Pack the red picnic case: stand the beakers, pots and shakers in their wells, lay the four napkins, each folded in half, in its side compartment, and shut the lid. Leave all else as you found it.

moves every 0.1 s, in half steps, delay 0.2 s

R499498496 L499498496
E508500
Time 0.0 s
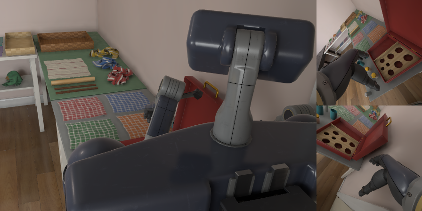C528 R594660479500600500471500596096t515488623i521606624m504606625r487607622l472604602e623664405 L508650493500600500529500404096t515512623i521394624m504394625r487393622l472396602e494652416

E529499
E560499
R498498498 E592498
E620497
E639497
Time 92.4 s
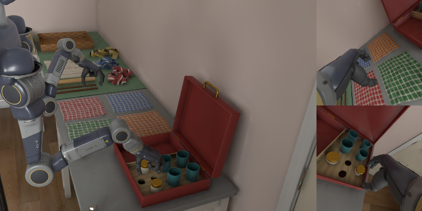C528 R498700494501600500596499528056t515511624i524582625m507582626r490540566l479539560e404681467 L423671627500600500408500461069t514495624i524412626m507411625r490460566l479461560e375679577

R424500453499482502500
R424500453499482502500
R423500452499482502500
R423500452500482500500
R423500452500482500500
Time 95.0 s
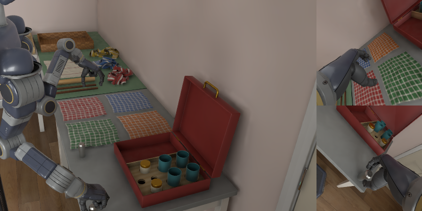C528 R451721465500600501578499562037t515519624i524572625m507571626r490540566l479539560e372673491 L423671627500600500408500461069t514495624i524412626m507411625r490460566l479461560e375679577

Rt500504500i500495500m500494500
Rt500504500i500495500m500494500
Rt499501500i500495500m500499500
Rt499499500i500495500
Rt500502500i499499500m500497499
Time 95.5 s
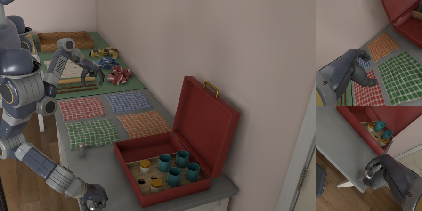C528 R451721465500600501578499562026t516524624i524565625m507564626r490540566l479539560e372673491 L423671627500600500408500461069t514495624i524412626m507411625r490460566l479461560e375679577

Rt501508498i499499499m499495498l500500499
Rt501512498i499498499m499494498r500500497l500500497
Rl501500497
Rt500509498i499496499r500500497
Rr500500497l501501498
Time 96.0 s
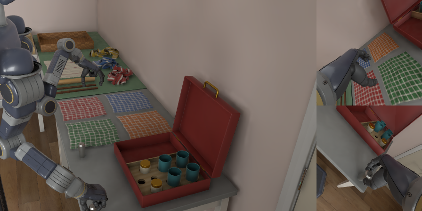C528 R451721465500600501578499562024t515524624i524564625m506562626r490540565l478539559e372673491 L423671627500600500408500461069t514495624i524412626m507411625r490460566l479461560e375679577

Rt500509498l500500498
Ri500495499r500500497l500500498
R498496499t500510498m500494498r500500497l500500498
R498476499500498500500l500501498
R498450499500496500500r500501498l500501498e512504498
R500428500500494500500r500501498l500501498
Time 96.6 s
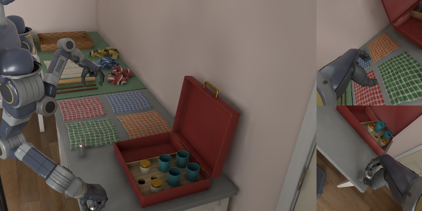C528 R451720465500600501578500563023t515525624i524563626m506562626r490540559l479540554e372673491 L423671627500600500408500461069t514495624i524412626m507411625r490460566l479461560e375679577

R501416498500494500500t500511498
R504416502500492500500t500512497i499495498m500493497r499501499l500501499
R508424508500492500500l500501499
R522444520500498500500r499501499
R536464533502504501500r500502499
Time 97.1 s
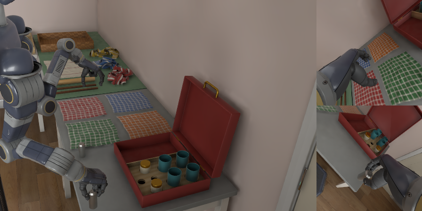C528 R451702465501600500575500567023t515525624i524563625m506562626r490541557l478541552e377675488 L423671627500600500408500461069t514495624i524412626m507411625r490460566l479461560e375679577

R548482546502508501500
R559494555500512500500
R564500560500512500500
R564502560501512498500
R564502560501512498500
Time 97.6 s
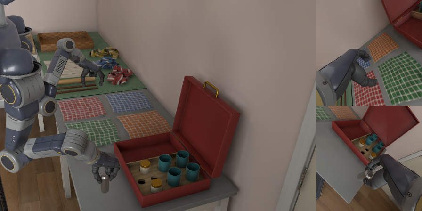C528 R463693476500600500577500563023t515525624i524563625m506562626r490543556l478542551e382678479 L423671627500600500408500461069t514495624i524412626m507411625r490460566l479461560e375679577

R564502560501512498500
R565502558501512498500
R564502560501512498500
R564502560501512498500
R564502560501512498500
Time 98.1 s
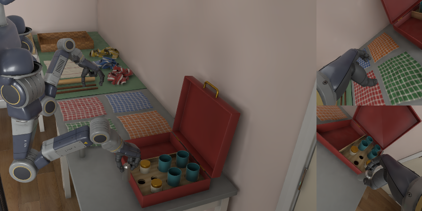C528 R481694493500600500584500554023t515525624i524563625m506562626r490543556l478542551e395681471 L423671627500600500408500461069t514495624i524412626m507411625r490460566l479461560e375679577

R562502559500512500500
R562502559500512500500e576488489
R558508553501512498500e568486494
R549520543501510498500
R531538530501506498500
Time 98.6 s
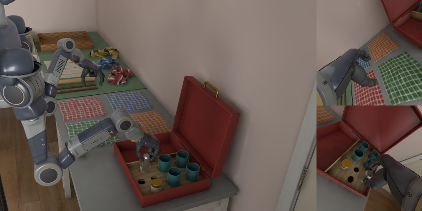C528 R499695510499600500590501545023t515525624i524563625m506562626r490543556l478542551e415679467 L423671627500600500408500461069t514495624i524412626m507411625r490460566l479461560e375679577

R514550513
R501552503
R498544499
R499524497
hold
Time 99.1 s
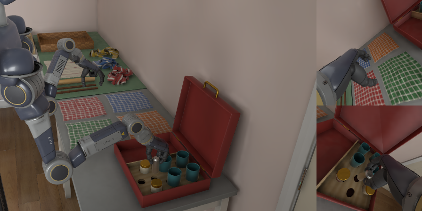C528 R507706517500600500592500540023t515525624i524563625m506562626r490543556l478542551e420678467 L423671627500600500408500461069t514495624i524412626m507411625r490460566l479461560e375679577

hold
hold
hold
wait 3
R496508498
R496518498
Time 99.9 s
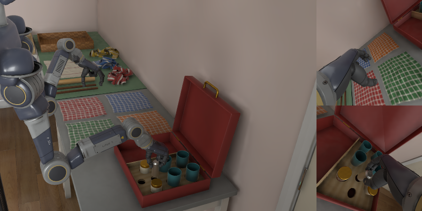C528 R507709517500600500592500540023t515525624i524563625m506562626r490543556l478542551e419678467 L423671627500600500408500461069t514495624i524412626m507411625r490460566l479461560e375679577

R498526499
R500528500
R498528499
R498522499
R498518499
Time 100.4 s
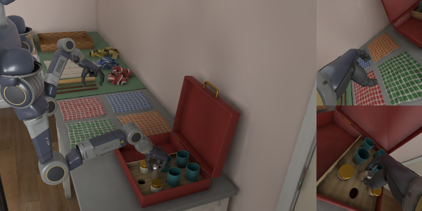C528 R507715517500600500592500540023t515525624i524563625m506562626r490543556l478542551e417679468 L423671627500600500408500461069t514495624i524412626m507411625r490460566l479461560e375679577

R498512499
R496506498
R498502499
hold
Rt501512498
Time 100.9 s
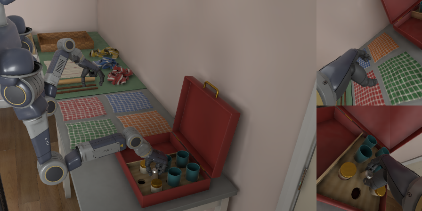C528 R507719517500600500592500540023t515525624i524563625m506562626r490543556l478542551e416679468 L423671627500600500408500461069t514495624i524412626m507411625r490460566l479461560e375679577

Rt501509498i499496499m500495498
Rt500503500i500499500m500498500
Rt500499500i500501500m500501500
Rt500498500i500502500m500502500
Rt500497500i500504500m500504500
Rt500496500i500505500m500505500
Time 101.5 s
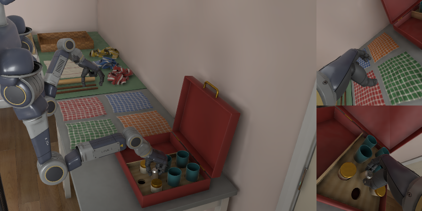C528 R507719517500600500592500540026t515523625i524564625m506563626r490543556l478542551e416679468 L423671627500600500408500461069t514495624i524412626m507411625r490460566l479461560e375679577

Rt500496500i500507500m500510500r500498504l500498504
Rt500499500i500506500r500499503l500499503
Rt500501500m500505500r500498507l501498506
Rr500500504l501500503
Rr500500504l500500503
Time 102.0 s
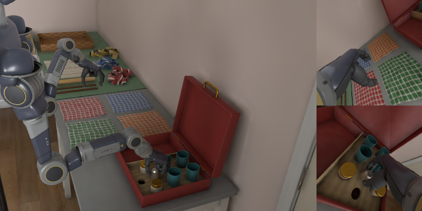C528 R507719517500600500592500540039t515519625i524572625m506573626r490542559l478540554e416679468 L423671627500600500408500461069t514495624i524412626m507411625r490460566l479461560e375679577

Rr500500502l500500502
Rr500500502
hold
Rr500499501l500500501
R498494499t500496500i500504500m500504500r500499501
R498474499t500492500i500508500m500508500
R498450499t500493500r500500501l501499501
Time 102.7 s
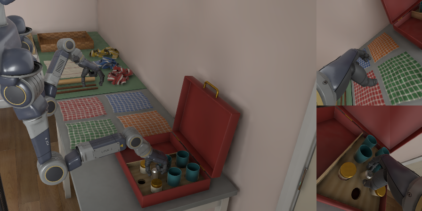C528 R507719517500600500592500540039t515520625i524573625m506574626r490541565l478540559e416679468 L423671627500600500408500461069t514495624i524412626m507411625r490460566l479461560e375679577

R496434500
R490426504
R474436511500496500500
R457456519500492500500
R440478529499488502500
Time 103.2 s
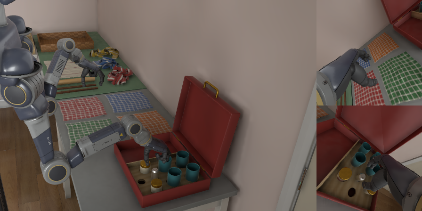C528 R506704518501600500592499540054t515513625i524581625m506582626r490540566l479539560e419678468 L423671627500600500408500461069t514495624i524412626m507411625r490460566l479461560e375679577

R429490535499484502500
R421498538500482500500
R419500537500484500500
R419500537502484501500
R418500539502484501500
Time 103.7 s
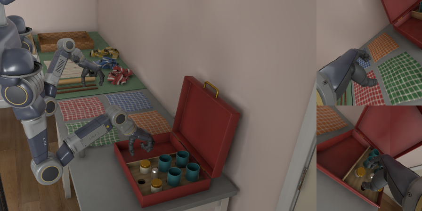C528 R487699527501600500585500552054t515513625i524581625m506582626r490540566l479539560e411680468 L423671627500600500408500461069t514495624i524412626m507411625r490460566l479461560e375679577

R420500540500484500500
R421500538500484500500
R419500537499484502500
R419500537499484502500
R421500538500484500500
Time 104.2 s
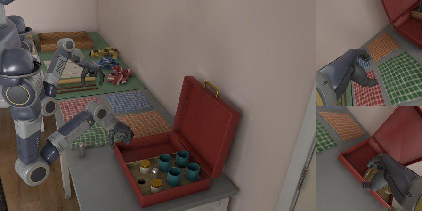C528 R465699538500600500576499565054t515513625i524581625m506582626r490540566l479539560e399681468 L423671627500600500408500461069t514495624i524412626m507411625r490460566l479461560e375679577

R420500540500484500500
R419500537500484500500
R419500537502484501500
R421500538502484501500
R421502538500484500500
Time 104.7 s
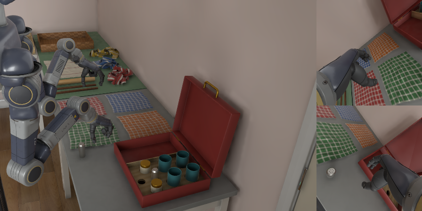C528 R440700550500600500564500577054t515513625i524581625m506582626r490540566l479539560e394680465 L423671627500600500408500461069t514495624i524412626m507411625r490460566l479461560e375679577

R427508534500484500500
R435516529500484500500
R451536523500490500500
R468554515502496501500
R485562505502498501500
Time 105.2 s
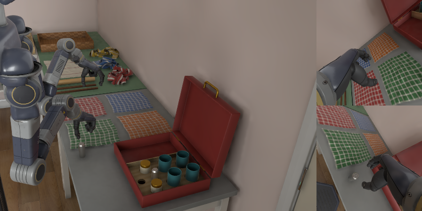C528 R423703559501600500553500585054t515513625i524581625m506582626r490540566l479539560e397681465 L423671627500600500408500461069t514495624i524412626m507411625r490460566l479461560e375679577

R496564498e461496490
R499556497
R498544499
R498524499
hold
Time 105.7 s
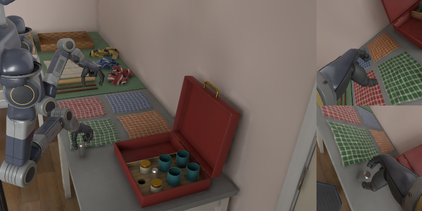C528 R420719560500600500552500585054t515513625i524581625m506582626r490540566l479539560e390680462 L422671627500600500408500461069t514495624i524412626m507411625r490460566l479461560e375679577

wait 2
Rt500506500i500495500m500494499
hold
Rt500506500i500495500m500495500
Rt500504500i500495500m500495500
Rt500504500i500495500m500495500
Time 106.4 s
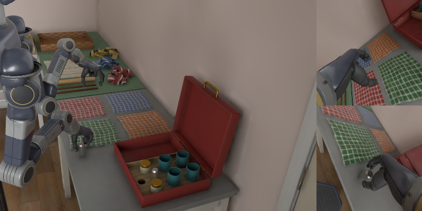C528 R420721561500600500552500585046t515516625i524577625m506577625r490540566l479539560e389680462 L423671627500600500408500461069t514495624i524412626m507411625r490460566l479461560e375679577

Rt500504500i500495500m500495500
Rt500504500i500496500m500495500
Rt500505500i500496500m500495500
Rt500505500i500496500m500495500
Rt500505500i500496500m500495500
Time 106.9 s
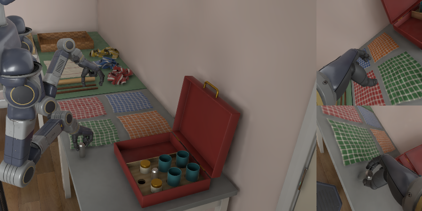C528 R420721561500600500552500585033t515522625i524570625m506570625r490540566l479539560e389680462 L423671627500600500408500461069t514495624i524412626m507411625r490460566l479461560e375679577

Rt500501500i500496500m500498500
Ri500495500m500501500
Rt500504499i499500500m500499499
R499500497t500509498i499499499m500496499r500500499l500500499
Rt501512498i499498499m500495499r500500497l500500497
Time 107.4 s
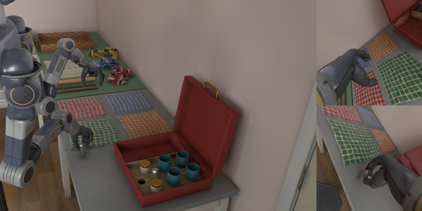C528 R420721561500600500552500585026t515525625i524565626m506566626r490540566l479539560e389680462 L423671627500600500408500461069t514495624i524412626m507411625r490460566l479461560e375679577

Rt501510498i500496499l501500497
Rr500500497
Rt500509498m500494498r500500497l501501497
Ri499495499r500500497
Rr500500497l500500498
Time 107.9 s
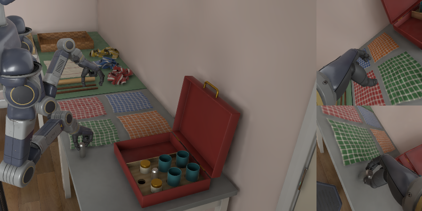C528 R420721560500600500552500585024t516527625i524566625m507566626r490540563l479539557e388680462 L423671627500600500408500461069t514495624i524412626m507411625r490460566l479461560e375679577

Rt500510498r500500497l500500498
Rm499494498l500500498
Rt501511497r500501497l500501498
R501500498
Rl500501499
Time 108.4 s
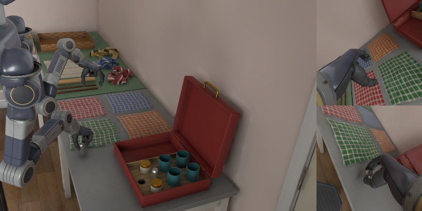C528 R420721560500600500552500585024t515527625i524565625m507566626r490540559l479540553e388680462 L423671627500600500408500461069t514495624i524412626m507411625r490460566l479461560e375679577

Rr499501499l500501499
hold
Rr499501499l500501499
R499496497t500512497i499495498r500502499
R499476497
R498452499m500494498
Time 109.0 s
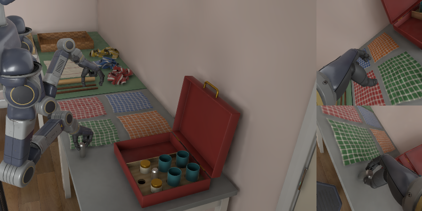C528 R420721560500600500552500585023t515527624i524565625m506566625r490542556l478541551e388680462 L423671627500600500408500461069t514495624i524412626m507411625r490460566l479461560e375679577

R498430499
R501418498
R502416496
R508424492
R523442482
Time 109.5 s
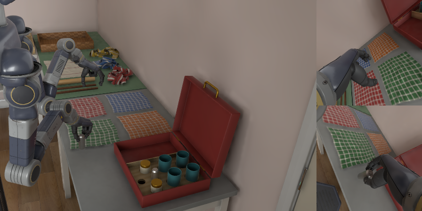C528 R420707560500600501552499585023t515527624i523565625m506566626r490543556l478542551e395681464 L422671627500600500408500461069t514495624i524412626m507411625r490460566l479461560e375679577

R539460471
R553480462
R565494454
R571500450
R571502450
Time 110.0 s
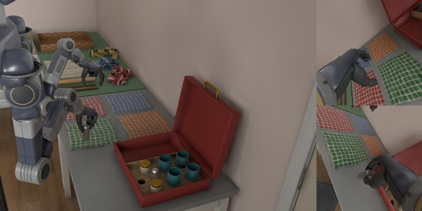C528 R431693553500600500552500585023t515527624i523565625m506566626r490543556l478542551e397681466 L423671627500600500408500461069t514495624i524412626m507411625r490460566l479461560e375679577

R571502450
R571500450
R571500450
R571502450
R571502450
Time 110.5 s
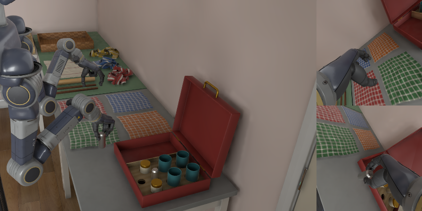C528 R451694540500600501552500585023t515527624i523565625m506566626r490543556l478542551e395681467 L423671627500600500408500461069t514495624i524412626m507411625r490460566l479461560e375679577

R571502450
R569502449
R569500449
R570500452m500493497
R570502452
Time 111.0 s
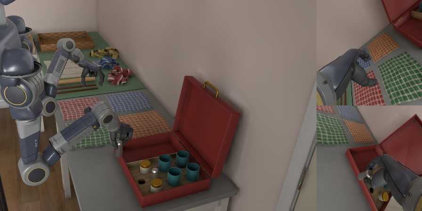C528 R469694527500600500552500585023t515527624i523565625m506566626r490543556l478542551e401681468 L423671627500600500408500461069t514495624i524412626m507411625r490460566l479461560e375679577

R569504451
R565506454e546490485
R548522464
R530538476
R513544490
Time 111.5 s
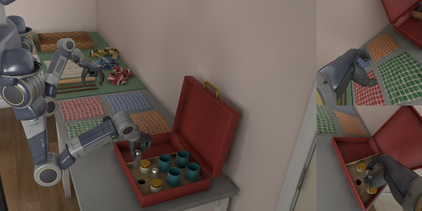C528 R489696514500600501552500585023t515527624i523565625m506565625r490543556l478542551e414679466 L423671627500600500408500461069t514495624i524412626m507411625r490460566l479461560e375679577

R501542498
R498536499
R498528499
R498514499
hold
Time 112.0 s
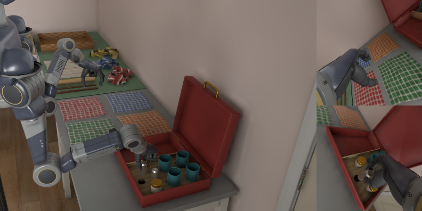C528 R494707511500600500552500585023t515527624i523565625m506565625r490543556l478542551e413680466 L423671627500600500408500461069t514495624i524412626m507411625r490460566l479461560e375679577

hold
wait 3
R497498501
hold
hold
hold
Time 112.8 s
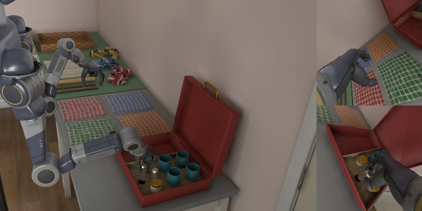C528 R494709511500600500552500585023t515527624i523565625m506565625r490543556l478542551e412680466 L423671627500600500408500461069t514495624i524412626m507411625r490460566l479461560e375679577

R494508498
R491518496
R491524496
R494528498
R498528499
R498524499
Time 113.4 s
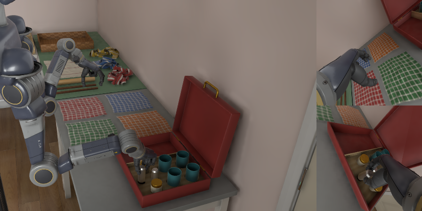C528 R492712511500600500552500585023t515527624i523565625m506565625r490543556l478542551e410680467 L423671627500600500408500461069t514495624i524412626m507411625r490460566l479461560e375679577

R498520499
R498514499
R498506499
hold
hold
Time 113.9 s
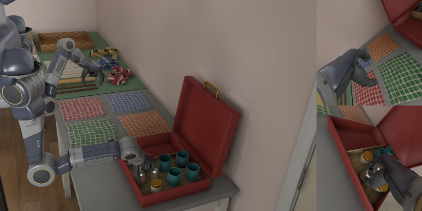C528 R492719511500600500552500585023t515527624i523565625m506565625r490543556l478542551e408680467 L423671627500600500408500461069t514495624i524412626m507411625r490460566l479461560e375679577

Rt500506499i500498500m500496499
Rt501500500i500499500m500499500
Rt500499500i500501500m500501500
Rt500498500i500503500m500503500
Rt500497500i500504500m500504500
Rt500494500i500507500m500507500r500499502l500499501
Ri500505500r500496504l501498505
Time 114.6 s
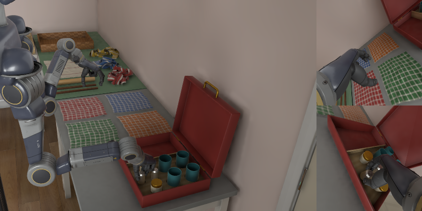C528 R492719511500600500552500585027t515525625i524567625m506567625r490543556l478542551e408680467 L423671627500600500408500461069t514495624i524412626m507411625r490460566l479461560e375679577

Rr500499505l500499504
Rt500499500i500501500r500499503l501498504
Rr500501504l500499504
Ri500501500l501499504
Rr500501503
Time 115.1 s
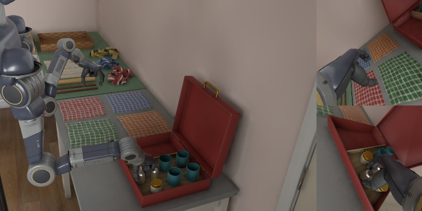C528 R492719511500600500552500585040t515519625i524573625m506574625r490541561l478539556e408680467 L423671627500600500408500461069t514495624i524412626m507411625r490460566l479461560e375679577

Rr500500502
Rl500500501
Rr500499501
R498486499r500499501
R498464499
R498442499
